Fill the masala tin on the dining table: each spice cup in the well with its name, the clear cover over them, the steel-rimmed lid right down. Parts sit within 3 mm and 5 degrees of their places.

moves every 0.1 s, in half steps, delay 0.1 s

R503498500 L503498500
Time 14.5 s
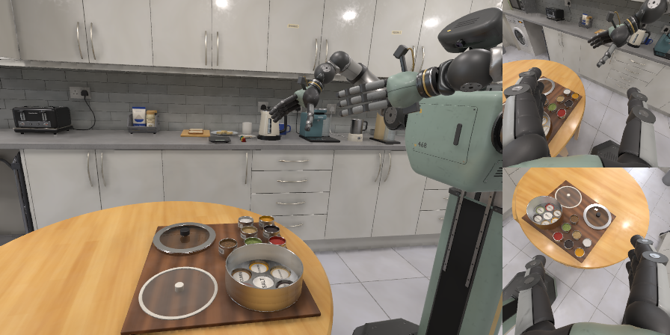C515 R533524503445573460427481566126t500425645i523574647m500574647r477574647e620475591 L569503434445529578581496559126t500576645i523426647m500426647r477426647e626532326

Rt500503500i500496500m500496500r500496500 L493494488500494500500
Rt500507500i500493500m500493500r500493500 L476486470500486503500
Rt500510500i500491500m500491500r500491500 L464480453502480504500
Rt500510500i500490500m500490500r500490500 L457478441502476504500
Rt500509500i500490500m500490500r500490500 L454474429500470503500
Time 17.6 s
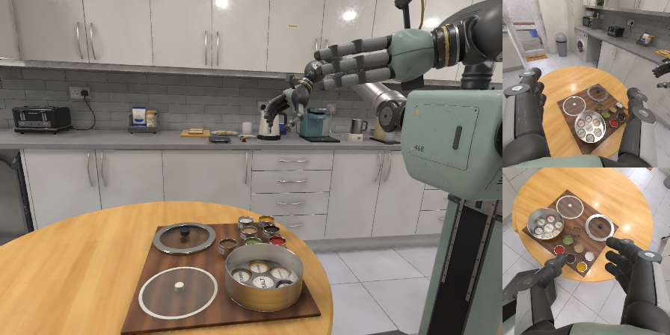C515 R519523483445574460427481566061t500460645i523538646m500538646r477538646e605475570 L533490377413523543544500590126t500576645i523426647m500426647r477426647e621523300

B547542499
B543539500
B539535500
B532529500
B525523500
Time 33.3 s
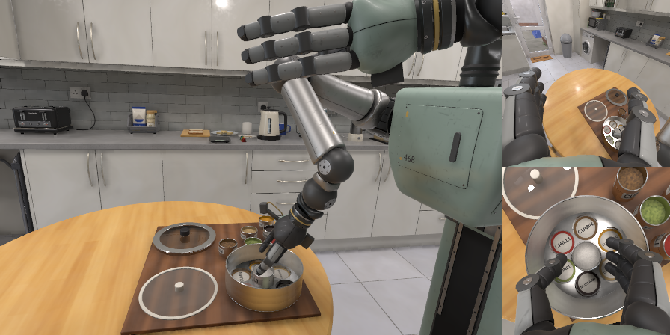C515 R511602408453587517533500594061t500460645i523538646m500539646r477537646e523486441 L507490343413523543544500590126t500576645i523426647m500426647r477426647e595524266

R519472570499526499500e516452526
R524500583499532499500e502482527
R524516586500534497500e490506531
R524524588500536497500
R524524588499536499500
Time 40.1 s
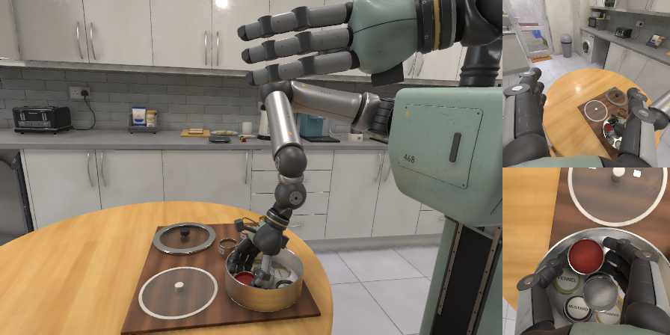C515 R498611398457588482462500592059t500462645i523535646m500539646r477535646e517499469 L507490343413523543544500590126t500576645i523426647m500426647r477426647e595524266

Ri500502500r500502500
Ri500502500
hold
R500498500
R499496501t500501500i500499500m500499500r500499500
Rt500505500i500495500m500495500r500495500
hold
Rt500501500i500500501m500499500r500500501
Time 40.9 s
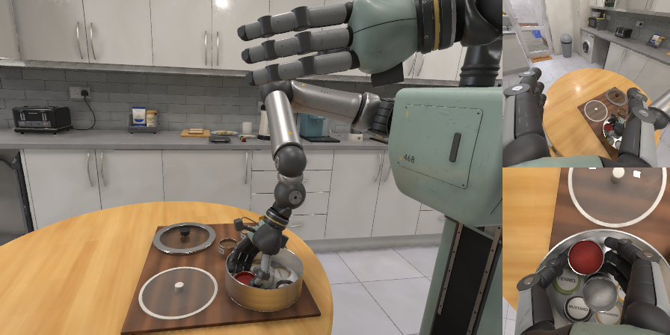C515 R498610398457588482462500592055t500463645i523534646m500536647r477535646e517499469 L507490343413523543544500590126t500576645i523426647m500426647r477426647e595524266

Rt500503500i500501500m500500499r500501500
Ri500501500r500500499
Rt500505499i500498499m500498500r500498499
R500498500
R499500499t500503499
Rt500501500i500500501m500499499
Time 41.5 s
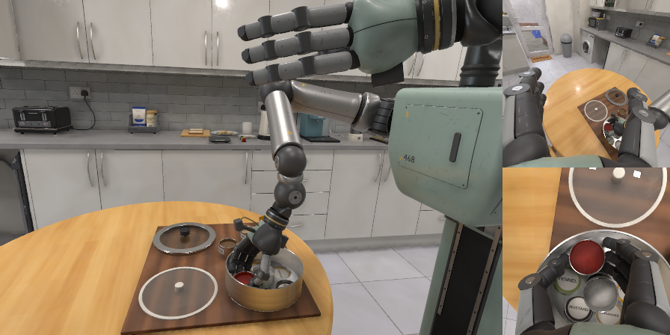C515 R498610398457588482462500592053t500465645i523533646m500536646r477533646e517499469 L507490343413523543544500590126t500576645i523426647m500426647r477426647e595524266

Rt500498500i500502500m500500499r500501500
Ri500502500r500502500
Rt500497500i500502500m500501500
Ri500502500r500503500
Rt500497500i500503500m500502500
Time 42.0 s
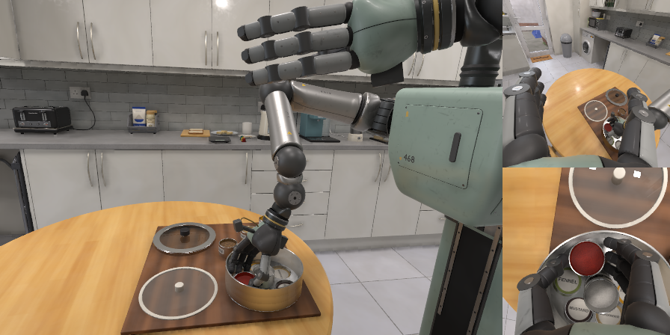C515 R498610398457588482462500592056t500463644i523535646m500537646r477534646e517499468 L507490343413523543544500590126t500576645i523426647m500426647r477426647e595524266

Rm500501500r500502500
hold
hold
Rm500500501r500501501
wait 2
R501474501
R500448503
R500422508
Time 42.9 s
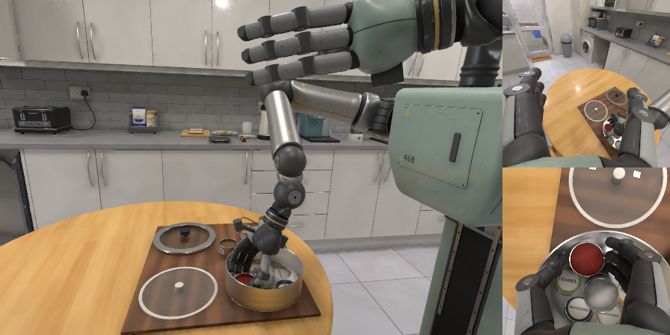C515 R498609398457588482462500592059t500461644i523537646m500538647r477537647e517498469 L507490343413523543544500590126t500576645i523426647m500426647r477426647e595524266

R498414520500502500500t500498501i500502501m500501500r500502500
R488434551501508501500
R477466583500514500500t500499500i500501500
R472492600500516500500e521498583
R471502601500516500500e523514590
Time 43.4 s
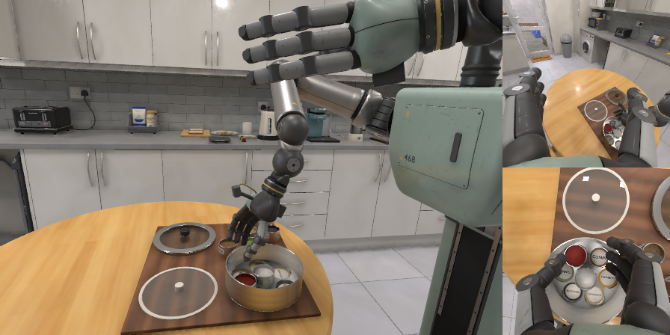C515 R495592408456588484467500594061t500459645i523539647m500538647r477539647e522487482 L507490343413523543544500590126t500576645i523426647m500426647r477426647e595524266

R472504600500516500500e524534594
R472510600500518500500e527540588
R473520596501516501500e528550581
R477532583501514501500e526550568
R484540559
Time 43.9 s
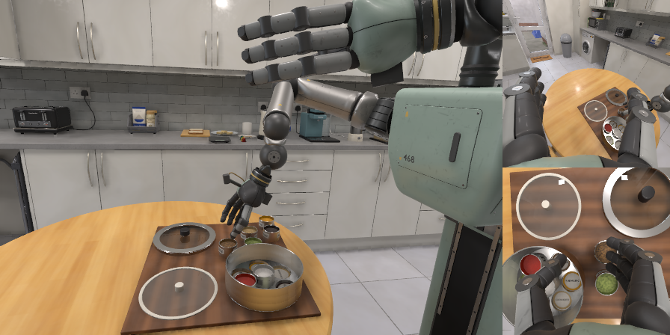C515 R487594435454588491481500598061t500460645i523539647m500539647r477539647e529495506 L507490343413523543544500590126t500576645i523426647m500426647r477426647e595524266

R492538529500504500500
R500524508
R501508501
R501500499
hold
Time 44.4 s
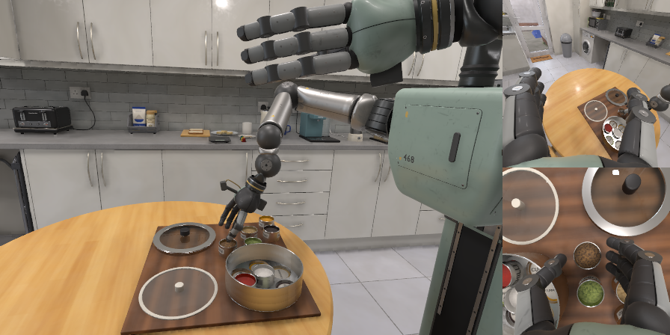C515 R484602443454588493486500599061t500460645i523539647m500539647r477539647e532502512 L507490343413523543544500590126t500576645i523426647m500426647r477426647e595524266

hold
hold
R501496499
hold
R501498499
hold
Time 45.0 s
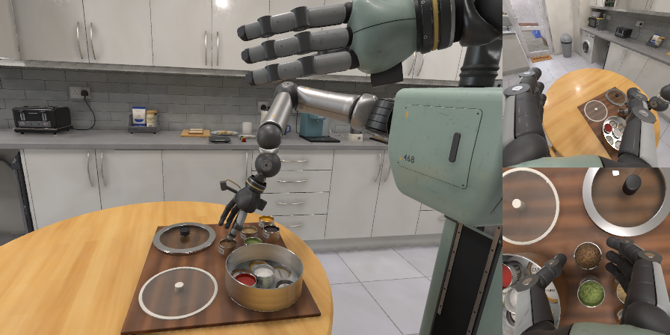C515 R484602443454588493486500599061t500460645i523539647m500539647r477539647e531502512 L507490343413523543544500590126t500576645i523426647m500426647r477426647e595524266

hold
hold
R503520503499502501500e496520499
R503542506e496542504
R503546506e494544503
R502536504t500502500i500498500m500498500r500498500
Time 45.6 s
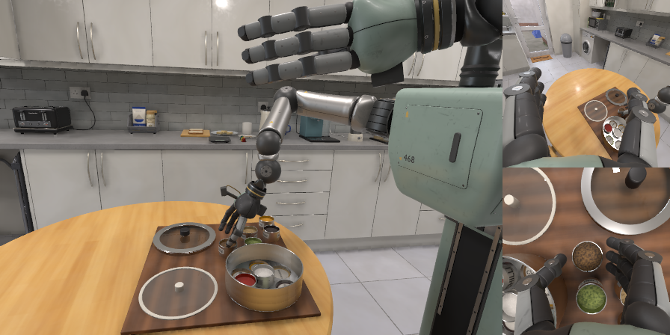C515 R485608443453588494487500599061t500460645i523539647m500539647r477539647e531506512 L507490343413523543544500590126t500576645i523426647m500426647r477426647e595524266

R501520501t500505500i500495500m500495500r500495500
R503510500
Rt500505500i500495500m500495500r500495500
R501500501t500502500i500499500m500499500r500499500
R501500501t500503500m500498500
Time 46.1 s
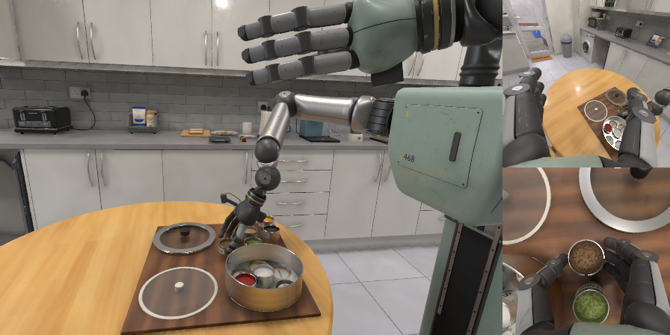C515 R485612443453588493487500599054t500463645i523534647m500535647r477534647e531510512 L507490343413523543544500590126t500576645i523426647m500426647r477426647e595524266

hold
Rt500504500i500498500m500496500r500498500
hold
R501488501
R501466501t500504499m500496499
R501438499m500495499r500499499
R503414497501502501500t500504499
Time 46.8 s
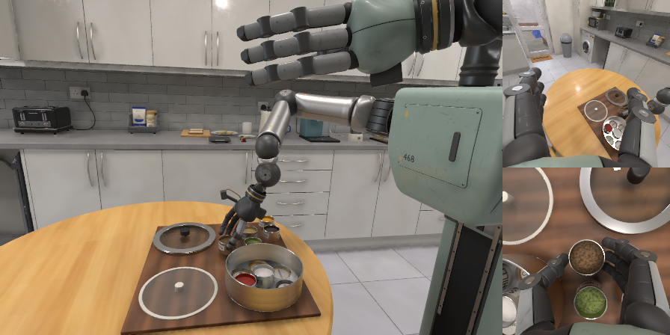C515 R484608443453588493487500599053t500464645i523532647m500536647r477533647e531508513 L507490343413523543544500590126t500576645i523426647m500426647r477426647e595524266

R508414488500510500500
R513432471501522499500e474450446
R517460458501530499500e458458414
R517482450501534501500e454466397
R518496448500536500500e459464385
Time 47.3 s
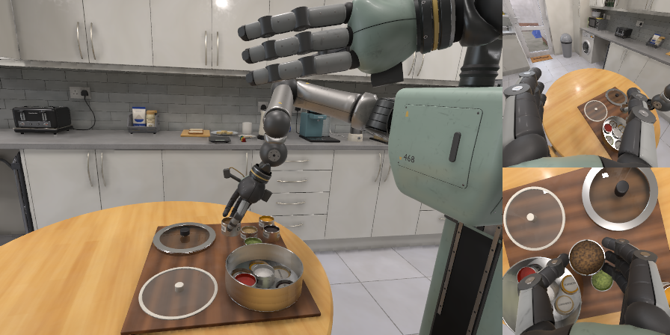C515 R487591437453588502504500600053t500465645i523532647m500536647r477532646e528497504 L507490343413523543544500590126t500576645i523426647m500426647r477426647e595524266

R520500453501538499500e468460382
R520498453501536499500e478464383
R520498453500536500500e488468387
R520500455500536500500e495474394
R518498454500536500500e502478398
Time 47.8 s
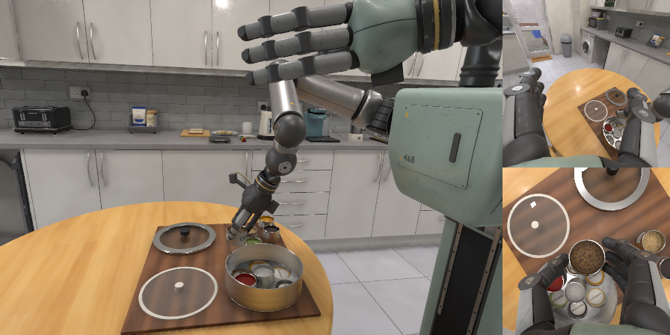C515 R492591423456588518537500593053t500465645i523532647m500536647r477532646e520487474 L507490343413523543544500590126t500576645i523426647m500426647r477426647e595524266

R517508456500534500500e505486404
R516522460500532500500e507498408
R513542471499522499500e502518428
R507562487499510499500e493540458
R503566500e489548473
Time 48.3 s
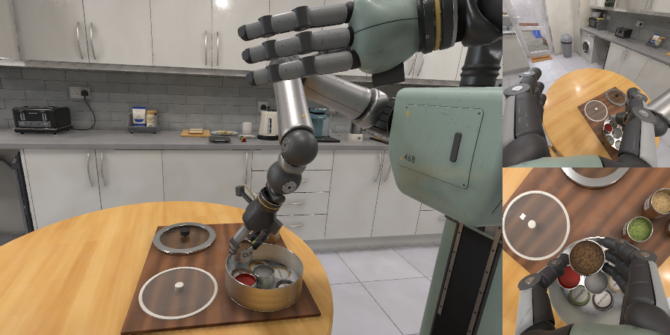C515 R496598413463588529560499580053t500465645i523532647m500536647r477532646e521485449 L507490343413523543544500590126t500576645i523426647m500426647r477426647e595523266

R500554503
R502534504500500500500
R503514500
hold
hold
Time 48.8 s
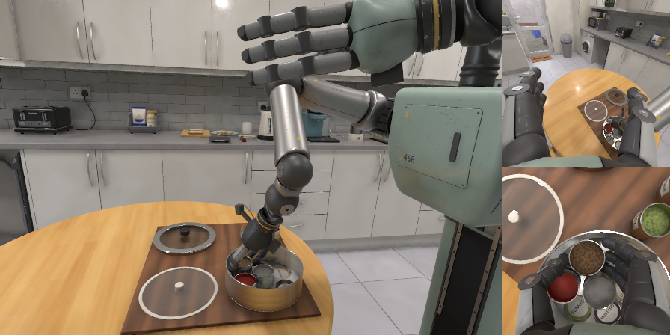C515 R496609413463588529561499580053t500465645i523532647m500536647r477532646e519494445 L507490343413523543544500590126t500576645i523426647m500426647r477426647e595523266

hold
hold
R502498504
R502498504
R502498504
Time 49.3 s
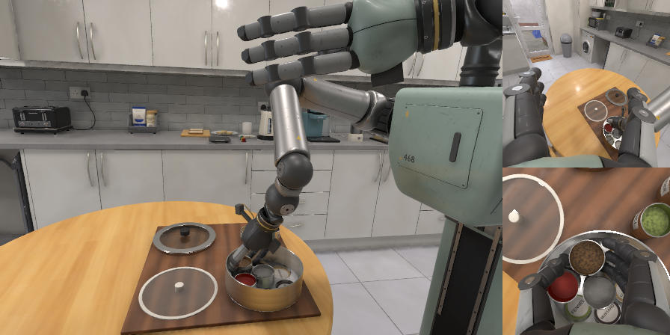C515 R496609413463588529561499580053t500465645i523532647m500536647r477532646e519494445 L507490343413523543544500590126t500576645i523426647m500426647r477426647e595524266

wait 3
R503500500
R501502499
R501508499
R501512501t500503500i500499500m500495499
R501508501t500501500m500498500
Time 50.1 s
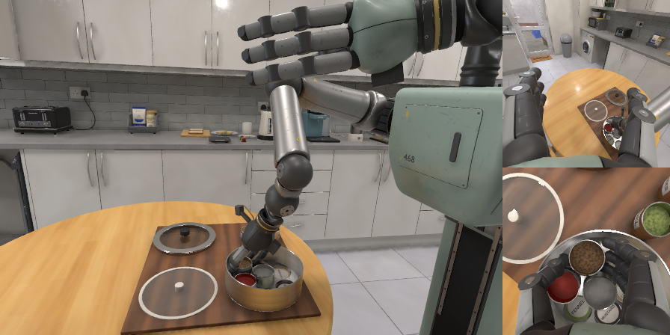C515 R496610413463588529561499580053t500465645i523532647m500536647r477532646e519495444 L507490343413523543544500590126t500576645i523426647m500426647r477426647e595524266

R501504501t500499500i500501500m500501500
Rr500501500
Rt500499500i500502500m500501500r500502500
Rt500499500i500502500m500501500
Rt500497500i500503500m500503500r500503500
R503494503i500503500m500502500
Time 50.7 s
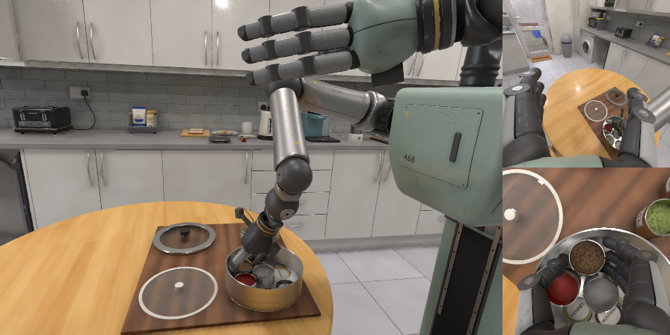C515 R496611413463588529561499580057t500463645i523533647m500538647r477533646e519496444 L507490343413523543544500590126t500576645i523426647m500426647r477426647e595523266

R503474503t500498500i500504500m500501500r500503500
R502448504m500499500r500503500
R502420510499502501500
R506412522500506500500t500498500i500502500m500500499r500503501e519430526
R516438556500518500500i500502500e517444538
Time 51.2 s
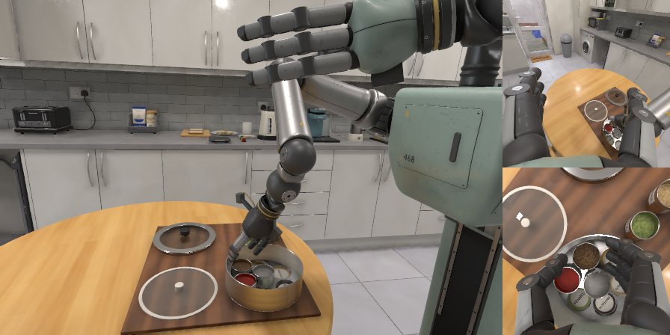C515 R496598414463588529561500579060t500461645i523537647m500538647r477537646e520489448 L507490343413523543544500590126t500576645i523426647m500426647r477426647e595524266

R526476587500528500500m500501500e503476555
R527504602500530500500e495498567
R526514607500530500500e495506567
R529516609500532500500
R529514607500534500500
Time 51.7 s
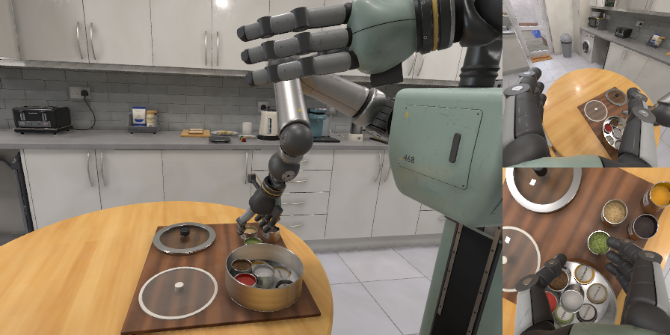C515 R502595438471588537579500561062t500460645i523539647m500539647r477539647e522481463 L507490343413523543545500590126t500576645i523426647m500426647r477426647e595524266

R530516605500532500500
R529516607500532500500
R528516605501532499500e512510577
R528516605501530499500e518510574
R527514602501530501500
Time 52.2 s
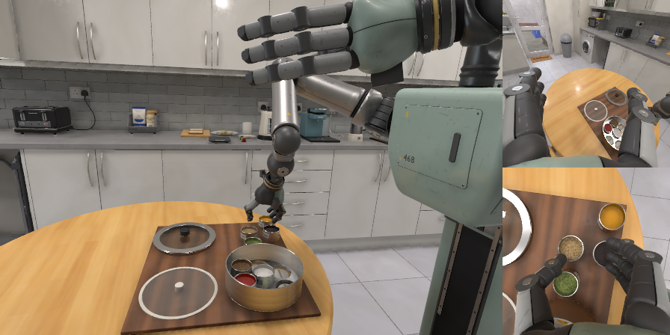C515 R510599467484588544594500535062t500460645i523539647m500539647r477539647e524484485 L507490343413523543544500590126t500576645i523426647m500426647r477426647e595524266

R526514595500530500500
R521510577500524500500
R515508558500516500500
R508502529501508501500
hold
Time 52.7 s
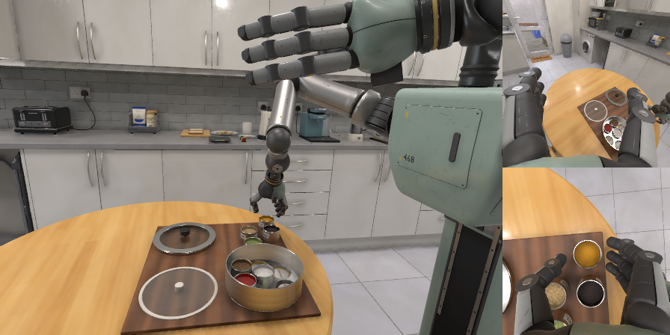C515 R516603488493588546599500514062t500460645i523539647m500539647r477539647e531488504 L507490343413523543544500590126t500576645i523426647m500426647r477426647e595524266

R501498499
R501500499500500500500
R503502500
R501518499
R500536497499500499500
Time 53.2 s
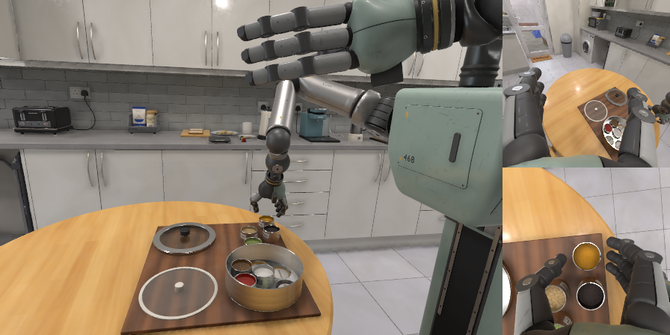C515 R516603488493588547599501513062t500460645i523539647m500539647r477539647e531488505 L507490343413523543544500590126t500576645i523426647m500426647r477426647e595524266

R501540499
R501532501t500502500i500498500m500498500r500498500
R501520501t500505500i500495500m500495500r500495500
R503508500m500495500
R503502500t500505500i500495500m500495500r500495500
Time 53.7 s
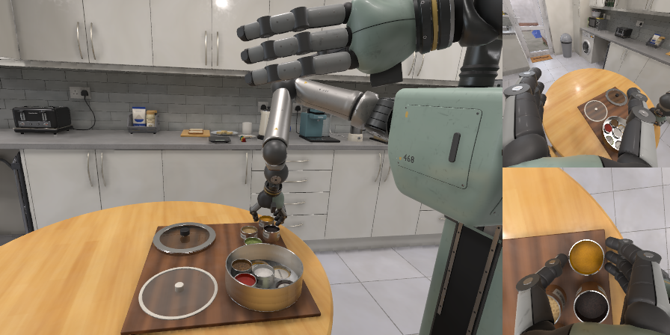C515 R516612488494588546599500513057t500462645i523536647m500537647r477536647e528494503 L507490343413523543544500590126t500576645i523426647m500426647r477426647e595524266

Rt500502500i500499500m500499500r500499500
Rt500503500i500499500m500498500r500499500
hold
Rt500504499i500498499m500496499r500498499
hold
Ri500499500
R501500499t500504500
hold
Ri500499500
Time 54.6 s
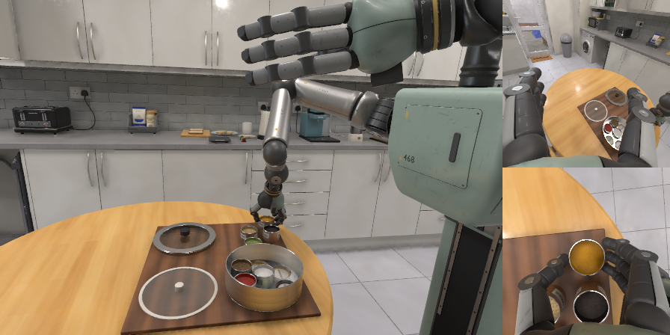C515 R516612487494588546599500513053t500465645i523532646m500536646r477532646e528494503 L507490343413523543544500590126t500576645i523426647m500426647r477426647e595524266

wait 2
R503476500
R503450500
R501424496e523450508
R500410486500502500500e523442499
R497426456501506499500e502452469
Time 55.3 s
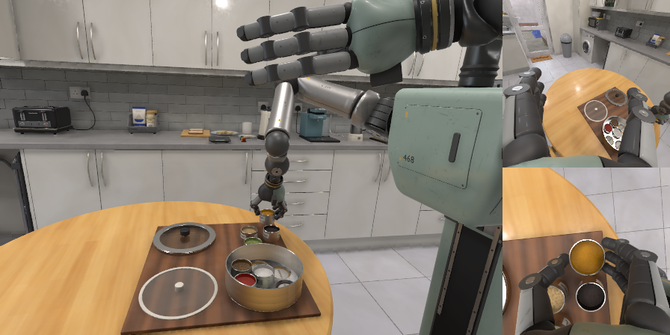C515 R516603487494589546599500513053t500465645i523532646m500536646r477532646e531488505 L507490343413523543544500590126t500576645i523426647m500426647r477426647e595524266

R492450427501508499500e480456421
R487476406501510499500e470464392
R485490396500512500500e467484389
R488498396500512500500e468504399
R490500400500512500500e477500396
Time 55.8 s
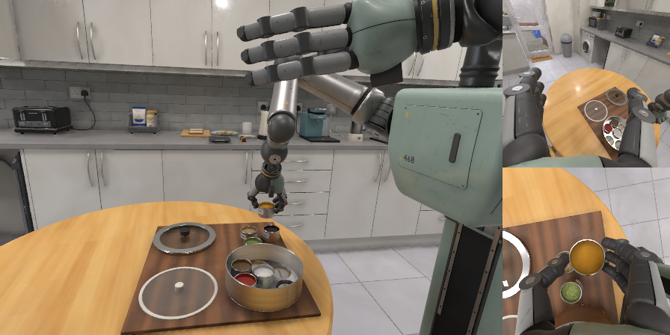C515 R513591467498588547600500505053t500465645i523532646m500536646r477532646e527478485 L507490343413523543544500590126t500576645i523426647m500426647r477426647e595524266

R490500400500512500500e488494390
R488498399500512500500e491502398
R487498397499512501500e493514408
R488502401499512501500e501512405
R489516413500510500500e507514405
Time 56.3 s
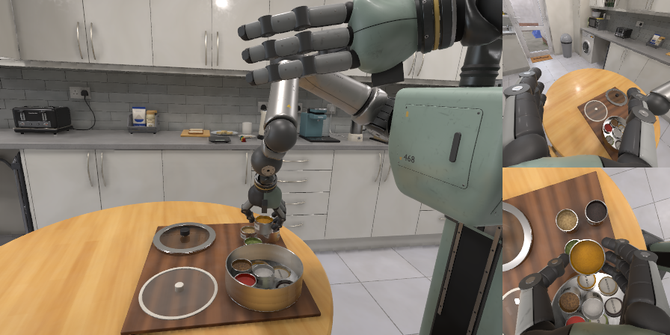C515 R509591439503588547600500494053t500465645i523532646m500536646r477532646e523478458 L507490343413523543544500590126t500576645i523426647m500426647r477426647e595523266

R490530425500508500500e503530418
R494550456e493546449
R498566484497502500500e486554471
R500564503e483554492
R502548504499500501500e487544496
